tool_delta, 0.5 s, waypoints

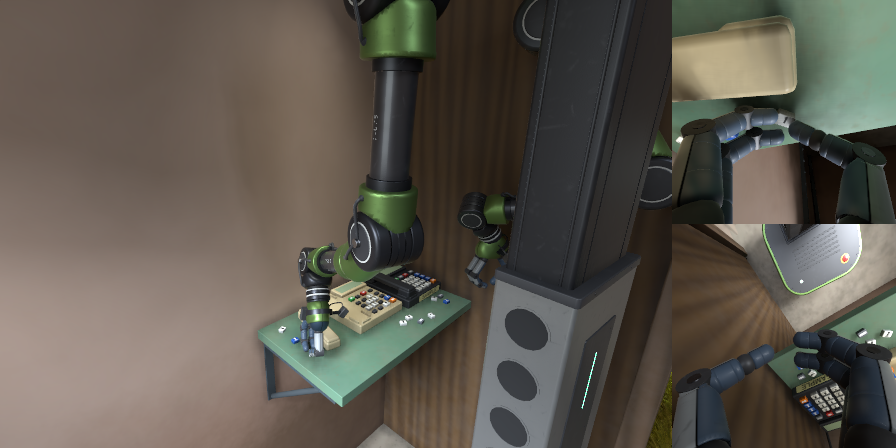R 424 464 894, 0 100 0, -97 0 -26, 18, tips 0 -18 130, 12 17 131, -12 17 130. L -69 586 763, -17 99 -1, 32 5 -95, 6, tips 0 13 128, 12 -14 131, -12 -6 130. Base. Camera 1392, 0 30 95, 100 0 0

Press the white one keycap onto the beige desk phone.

R500500500500500500499t500500500i500500500m500500500 L501497485502499495494t500497499i500504498m500501499 B500500500
